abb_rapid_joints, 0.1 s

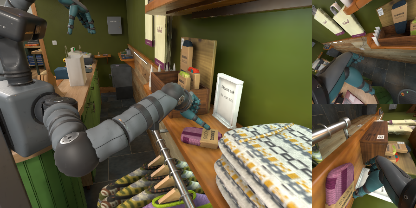R joints 82 121 -69 106 113 -45 -80, 351 -528 48, 53 -54 -65, 71 71 -1, 70, tips 17 -11 123, 15 104 124, 6 43 74, -10 40 66, -22 39 59. L joints 163 5 -97 55 122 -107 52, 324 -8 337, 0 0 -100, -100 0 0, 96, tips 15 12 123, 21 -106 124, 4 -106 125, -13 -107 122, -28 -104 102. Torso joints 848. Camera -223 -701 348, 79 48 -38, 52 -85 -1
T_ROB_R: MoveAbsJ [82.4,120.7,-69.5,106.3,112.9,-45.4,-80.3], vmax, fine, tool0;
T_ROB_R: g_MoveTo 69.6;
T_ROB_R: Set_thumb [17.0,-11.0,123.4];
T_ROB_R: Set_index [15.4,103.7,124.4];
T_ROB_R: Set_middle [6.3,43.5,74.3];
T_ROB_R: Set_ring [-9.9,39.9,65.7];
T_ROB_R: Set_little [-21.6,39.1,59.1];
T_ROB_L: MoveAbsJ [163.1,5.1,-97.2,54.6,122.2,-107.4,52.3], vmax, fine, tool0;
T_ROB_L: g_MoveTo 96.0;
T_ROB_L: Set_thumb [15.0,12.0,123.1];
T_ROB_L: Set_index [21.1,-105.6,124.2];
T_ROB_L: Set_middle [4.0,-106.2,125.3];
T_ROB_L: Set_ring [-12.5,-106.9,121.5];
T_ROB_L: Set_little [-28.2,-104.4,102.2];
Set_torso [848.2];

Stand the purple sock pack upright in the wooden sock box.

T_ROB_R: MoveAbsJ [84.4,117.7,-68.4,92.3,119.4,-55.7,-90.1], vmax, fine, tool0;
T_ROB_R: g_MoveTo 70.5;
T_ROB_R: Set_thumb [15.7,-11.7,123.3];
T_ROB_R: Set_index [14.7,105.8,123.3];
T_ROB_R: Set_middle [6.4,43.5,73.7];
T_ROB_R: Set_ring [-10.0,39.8,65.7];
T_ROB_R: Set_little [-21.4,39.1,59.2];
T_ROB_L: MoveAbsJ [163.0,5.1,-97.3,54.6,122.1,-107.4,52.2], vmax, fine, tool0;
